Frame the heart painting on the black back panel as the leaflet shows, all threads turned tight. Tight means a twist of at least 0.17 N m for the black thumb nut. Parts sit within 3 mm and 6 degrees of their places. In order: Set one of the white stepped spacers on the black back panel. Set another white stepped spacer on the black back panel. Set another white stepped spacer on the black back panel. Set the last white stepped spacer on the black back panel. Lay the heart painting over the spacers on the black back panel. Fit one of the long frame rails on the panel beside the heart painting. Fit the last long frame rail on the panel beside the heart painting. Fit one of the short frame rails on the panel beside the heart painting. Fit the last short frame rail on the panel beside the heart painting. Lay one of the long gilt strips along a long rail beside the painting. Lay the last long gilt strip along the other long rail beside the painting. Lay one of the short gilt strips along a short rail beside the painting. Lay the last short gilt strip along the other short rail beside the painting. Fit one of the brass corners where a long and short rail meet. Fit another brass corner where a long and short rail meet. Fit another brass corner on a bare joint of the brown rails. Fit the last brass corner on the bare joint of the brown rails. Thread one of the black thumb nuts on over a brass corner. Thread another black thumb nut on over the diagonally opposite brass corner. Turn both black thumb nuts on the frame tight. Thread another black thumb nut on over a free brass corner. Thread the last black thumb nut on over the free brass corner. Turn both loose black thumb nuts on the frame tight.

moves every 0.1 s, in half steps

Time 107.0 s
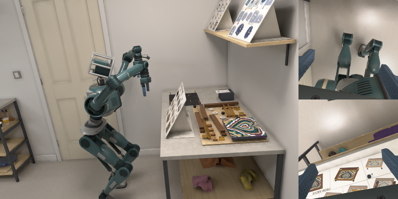C519 R483639671499600500520500598110e435597616 L471618738500600500480500402110e444588805

hold
E491510
E470535
E444566
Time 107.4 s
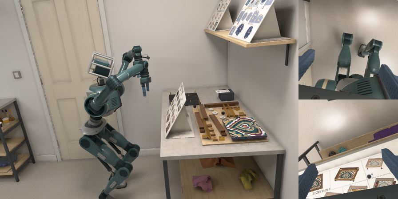C519 R483639671499600500520500598110e435597616 L471618738500600500480500402110e444588805

E424588
E422590
E439570
hold
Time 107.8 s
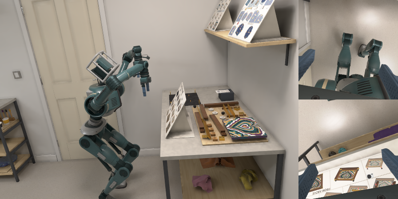C519 R483639671499600500520500598110e435597616 L471618738500600500480500402110e444588805

hold
hold
hold
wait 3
R500498500 L500498500
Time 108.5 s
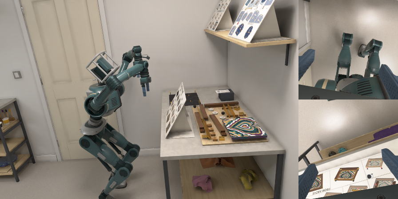C519 R483639671499600500520500598110e435597616 L471618738500600500480500402110e444588805

R500490500e500490500 L500490500e500490500
R500480500e500478500 L500480500e500478500
R500470500e500468500 L500470500e500468500
R500462500e500462500 L500462500e500462500
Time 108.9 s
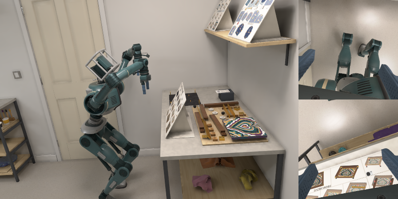C519 R484634671499600500520500598110e435593616 L471613738500600500480500402110e444584805

R500452500e500456502 L500452500e500456498
R500446500e500454502 L500446500e499454496
R500448500e500456502 L500448500e500456498
R500454500e500456500 L500454500e500458500
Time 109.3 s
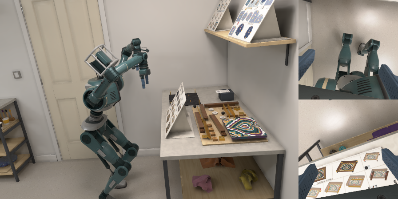C519 R484623671499600500520500598110e435584617 L471602738500600500480500402110e444574804

R500458500e500456500 L500458500e500458500
R500462500e500458498 L500462500e500458502
R500460500e500458500 L500460500e500458500
R500456500e500458500 L500456500e500458500
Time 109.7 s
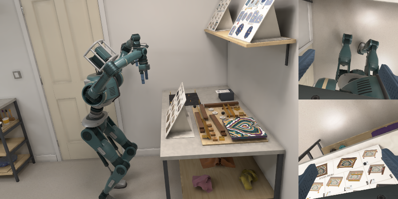C519 R484614671499600500520500598110e435575617 L471593738500600500480500402110e444565804

R500458500e500458500 L500458500e500458500
R500458500e500458500 L500458500e500458500
R500460500e500458500 L500460500e500458500
R500460500e500458500 L500460500e500458500
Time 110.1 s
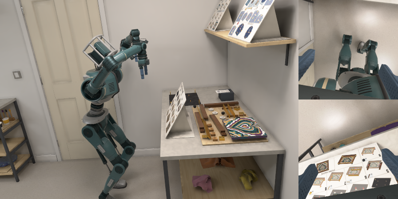C519 R484605671499600500520500598110e435566617 L471585738500600500480500402110e444556804

R500458500e500458500 L500458500e500458500
R500458500e500458500 L500458500e500458500
R500458500e500458500 L500460500e500458500
R500458500e500458500 L500458500e500458500
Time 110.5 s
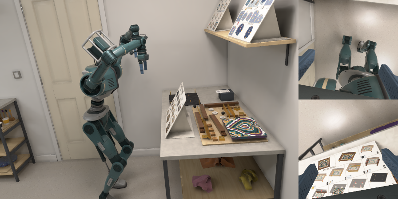C519 R484596671499600500520500598110e435557617 L471576738500600500480500402110e444547804

R500460500e500458500 L500458500e500458500
R500458500e500458500 L500456500e500458500
R500460500e500460500 L500460500e500458500
R500462500e500460498 L500464500e500460502
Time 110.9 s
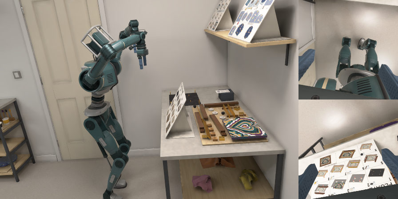C519 R484587671499600500520500598110e435548617 L471567738500600500480500402110e444538804

R500470500e501462496 L500472500e501462504
R500480500e501472496 L500480500e501472504
hold
hold
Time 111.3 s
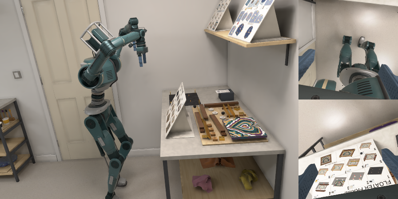C519 R483584671499600500520500598110e435542616 L471564738500600500480500402110e444532805

hold
hold
hold
L512516498500498500460
L525540495500496500460
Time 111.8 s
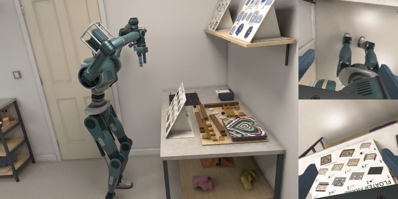C519 R483584671499600500520500598110e435542616 L472565738500600500480500402105e445533805

L542568494500494500460
L553584491500492500460e530518498
L557590490500490500467e531518494
L555586489500490500500e535518491
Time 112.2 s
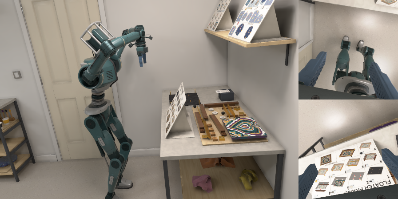C519 R484584671499600500520500598110e435542616 L482581736500600501486501401069e451537804

L543570491500492500500e529516492
L529548494
L514522497500498498500
hold
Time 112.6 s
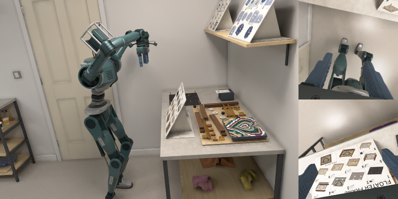C519 R484584671499600500520500598110e435542616 L489592735499600501489501401054e456539803

hold
hold
hold
B503501498
B511502494
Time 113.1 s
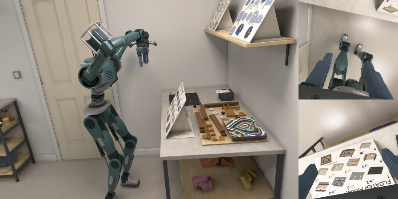C519 R484584671500600500520500598110e436542616 L489592735500600501490501401054e456539803

B523504487
B535506480
B546509474
B554510469
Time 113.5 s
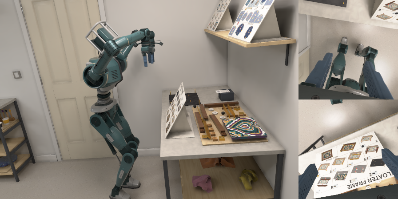C519 R495584666500600500525500597110e444542613 L504592729500600501484501401054e475539799

B560511465
B564511463
B566511462
B565510463
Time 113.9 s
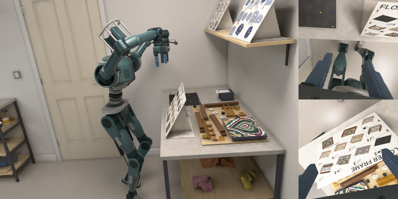C519 R516584653500600500536500593110e460542607 L532592715500600501474501404054e510539788

B561510465
B555510468
B547509472
B537507478
